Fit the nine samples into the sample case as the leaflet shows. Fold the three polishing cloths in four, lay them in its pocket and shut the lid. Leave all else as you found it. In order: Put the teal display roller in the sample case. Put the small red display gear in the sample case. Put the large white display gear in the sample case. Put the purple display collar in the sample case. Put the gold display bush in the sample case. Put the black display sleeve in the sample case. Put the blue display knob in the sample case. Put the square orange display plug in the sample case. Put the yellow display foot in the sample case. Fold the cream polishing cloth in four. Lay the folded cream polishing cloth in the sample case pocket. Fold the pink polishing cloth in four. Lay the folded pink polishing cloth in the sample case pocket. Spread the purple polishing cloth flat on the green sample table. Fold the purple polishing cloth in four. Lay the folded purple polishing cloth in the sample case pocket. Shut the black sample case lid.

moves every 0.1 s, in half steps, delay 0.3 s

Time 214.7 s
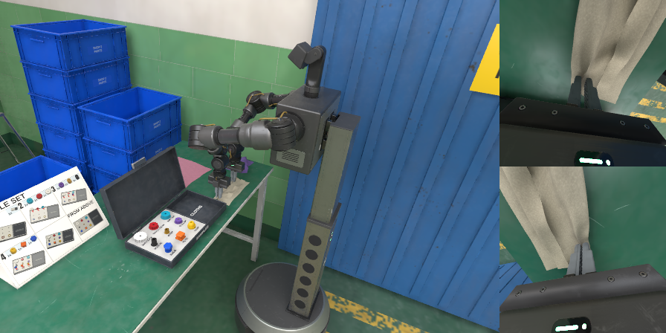C530 R496760660500600500409500541002e521651701 L478759618500600500591500459003e458652574

L508512493
hold
hold
hold
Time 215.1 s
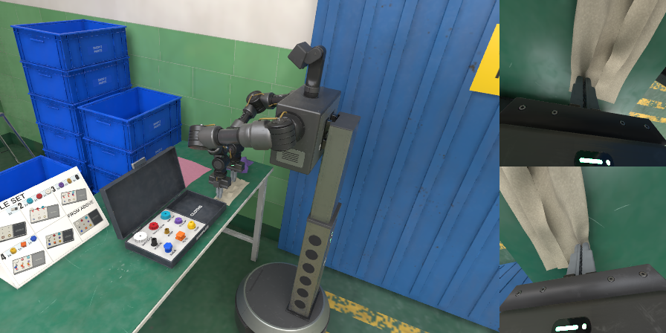C530 R496760660500600500409500541002e521651701 L479759617500600500591500459003e457653574

R505488497 L510496492
R510474494 L516482491e495486498
R515464494 L517468490e490474499
R518460492 L518460492
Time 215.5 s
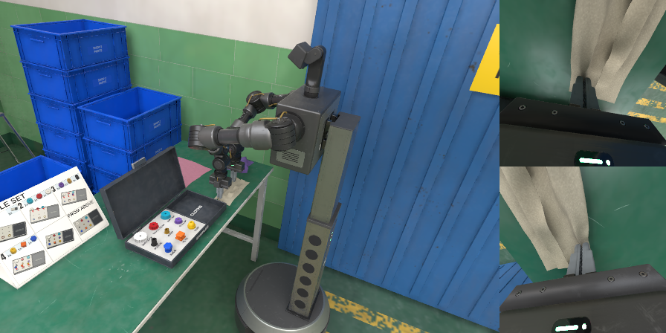C530 R496759660500600500409500541002e521651701 L480759617500600500591500459003e457652573

R522454490 L522454490
R524446489 L524446489
R525442488 L524442489
R525442488 L524442489500500500500
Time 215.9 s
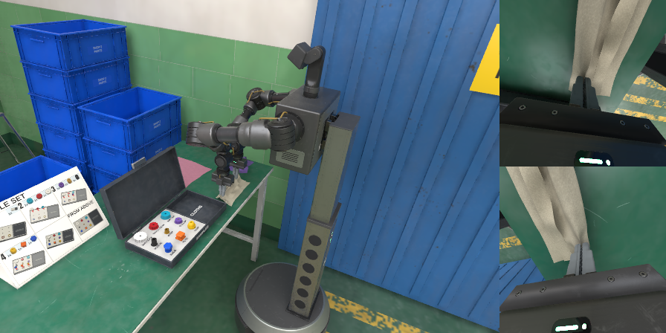C530 R500751658499600500409499541002e521646704 L483752615500600500591500459003e455647573

R525442488e493454504 L525442488
R525442488e493452504 L527442487
R525442488e495456503 L527442487
R524446489 L524446489
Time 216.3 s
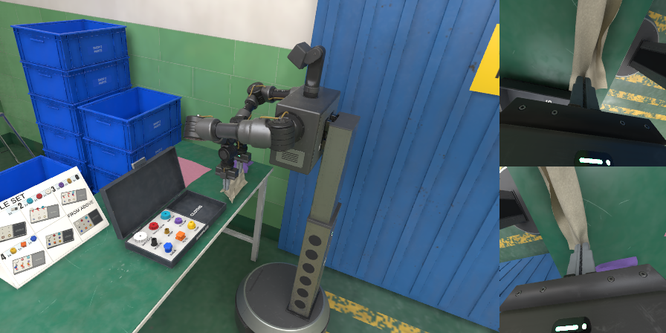C530 R505739656499600500409499541002e521638706 L488740613500600500591500459003e454640573

R517466493 L514466492
hold
R500500500
L498500501
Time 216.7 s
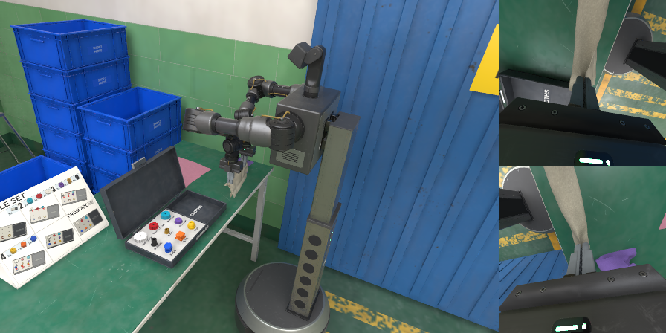C530 R509729654499600500409499541002e520631707 L493730610500600500591500459003e453633574

L500500500
hold
hold
hold
